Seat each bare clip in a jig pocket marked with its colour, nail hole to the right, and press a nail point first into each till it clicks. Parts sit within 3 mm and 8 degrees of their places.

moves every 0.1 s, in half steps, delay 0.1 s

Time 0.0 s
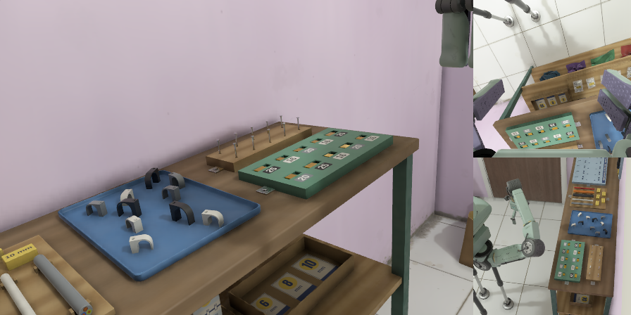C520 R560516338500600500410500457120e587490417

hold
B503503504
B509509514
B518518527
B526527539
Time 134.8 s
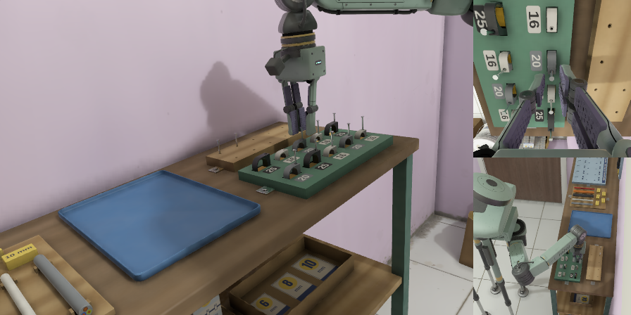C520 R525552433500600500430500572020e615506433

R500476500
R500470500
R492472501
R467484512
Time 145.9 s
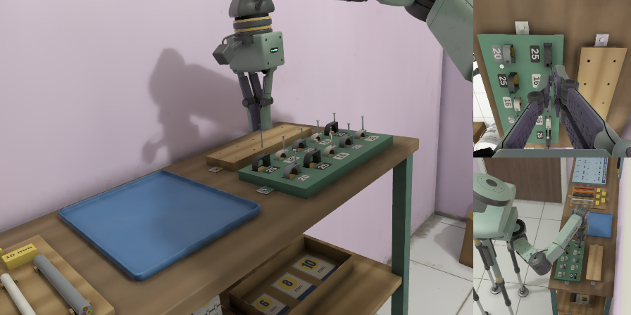C520 R505544414500600500430500572005e591500437

hold
R500500500
hold
R500502500
R500504500
R500508500
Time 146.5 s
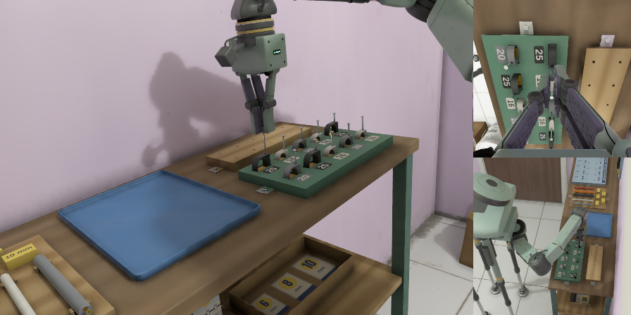C520 R505544414500600500430500572005e591500437

R500512500
R500520500
R500534500
R500536500
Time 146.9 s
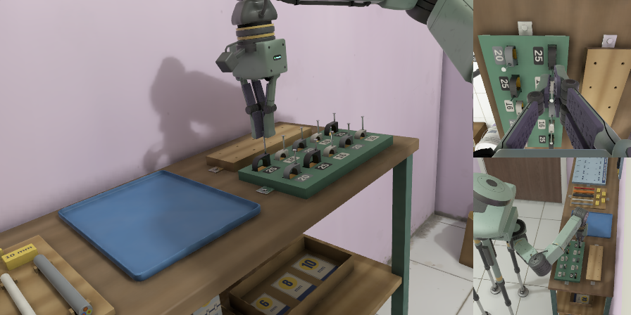C520 R505548414500600500430500572005e591502438

R500530500
R500520500
hold
R500508500
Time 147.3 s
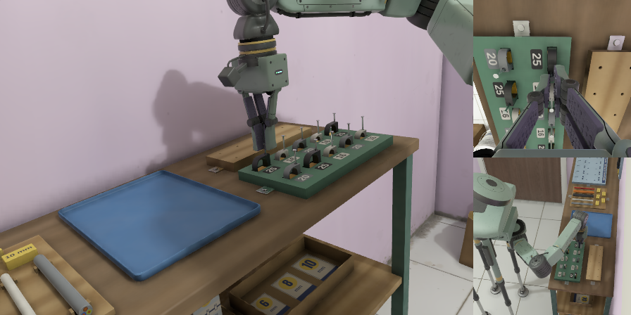C520 R505552414499600500431499572005e592503438

R500498500
R502492500
hold
hold
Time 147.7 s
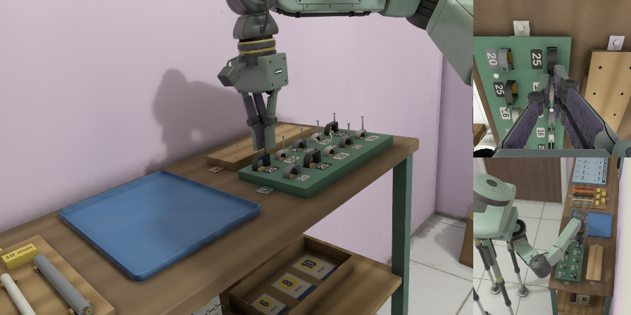C520 R505551414500600500431500572005e591503438

hold
R500504500
R500510500
hold
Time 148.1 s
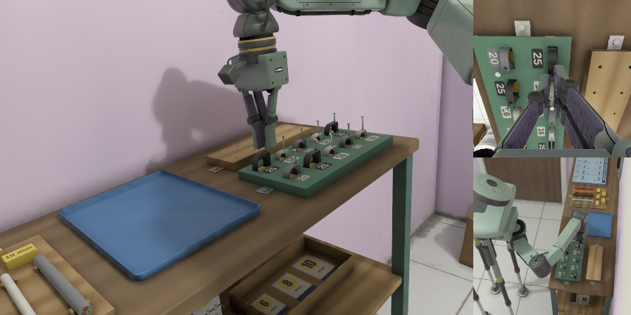C520 R505552414500600500431500572005e592503438

hold
R500504502500502500534
hold
R500502500500500500500
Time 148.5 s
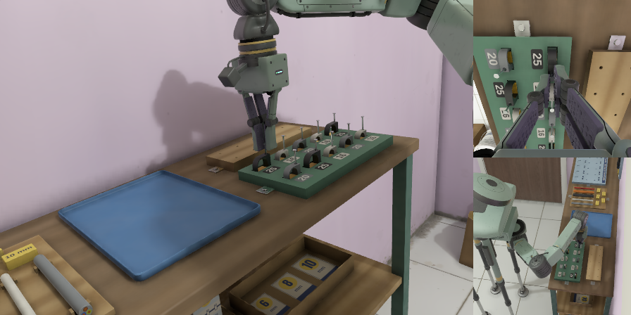C520 R505552414500600500431500572009e592503438

hold
hold
hold
hold
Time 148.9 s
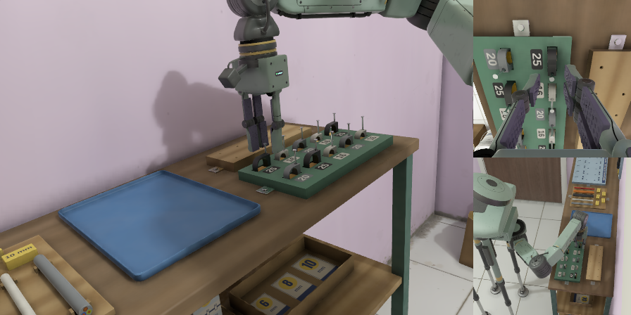C520 R505552414500600500431500572040e592503438

hold
R500498500
R500488500
R500472500
R502440498
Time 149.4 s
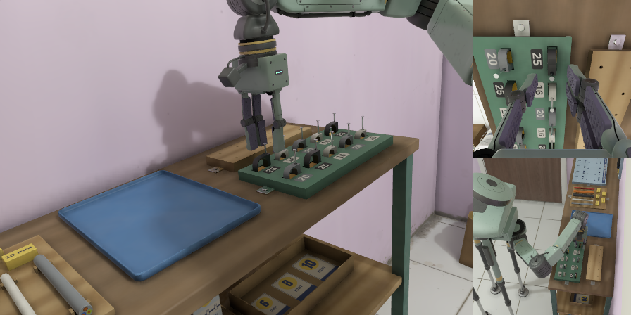C520 R505551414500600500431500572040e592502438

R503410492
R508406481
R511422475
R512452479
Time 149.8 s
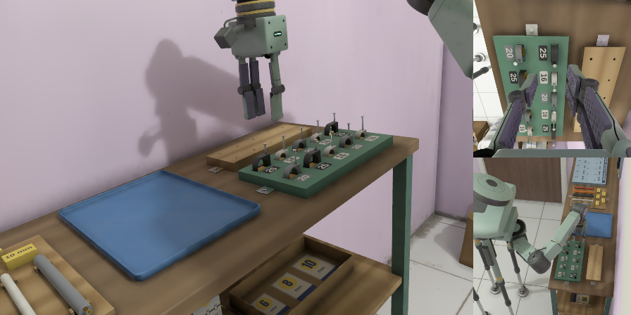C520 R507533411500600500431500572040e591494434

R508482485
hold
hold
hold
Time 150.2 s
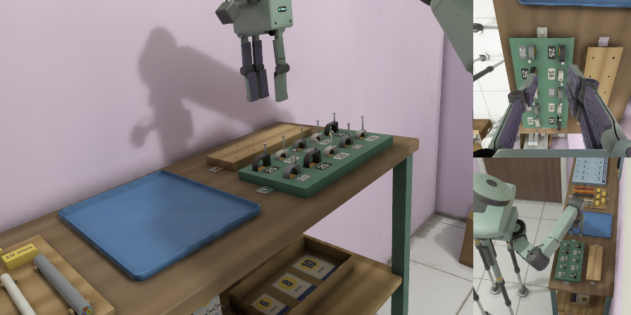C520 R508529408500600500431500572040e591493433

hold
hold
hold
hold
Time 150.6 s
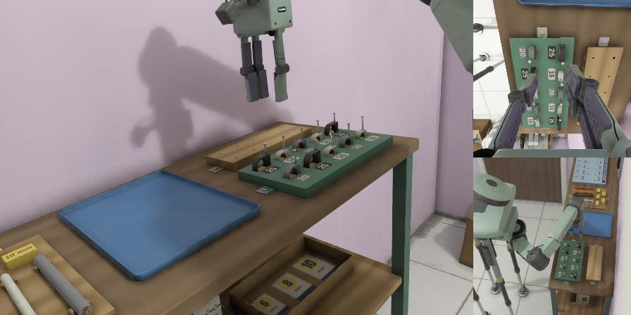C520 R508529408500600500431500572040e591493433

hold
hold
hold
hold
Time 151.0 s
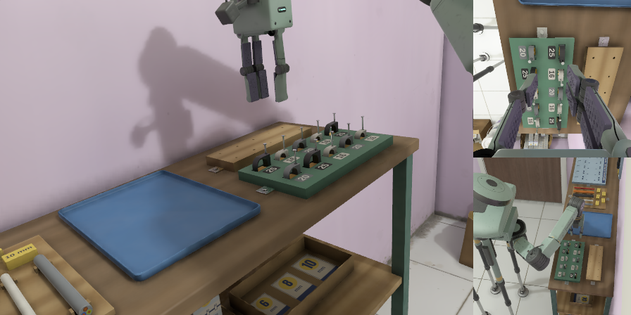C520 R508529408500600500431500572040e591493433

done
